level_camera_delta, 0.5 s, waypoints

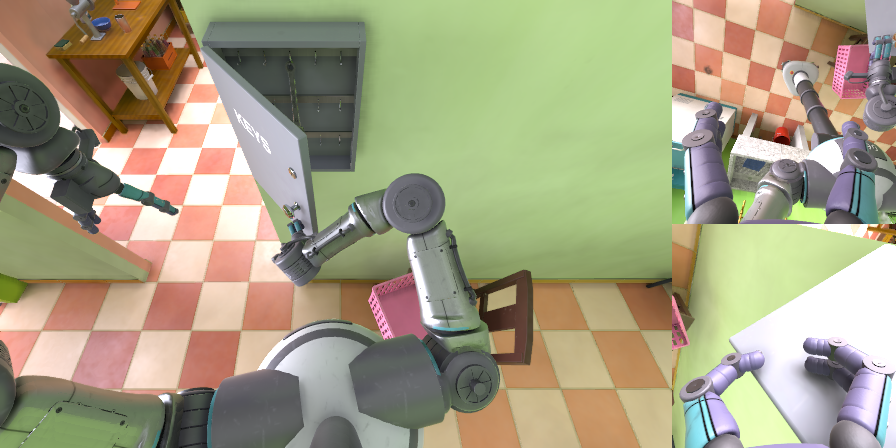R -76 574 295, -6 71 70, -52 -62 59, 26, tips 0 -19 84, 8 18 85, -8 19 85. L -272 309 185, 0 100 0, 98 0 21, 83, tips 0 50 96, 8 -49 97, -8 -49 97. Camera 1925, 0 87 49, 100 0 0

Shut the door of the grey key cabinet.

R564499575500467480501t500499500i500500500m500500500 L500500500
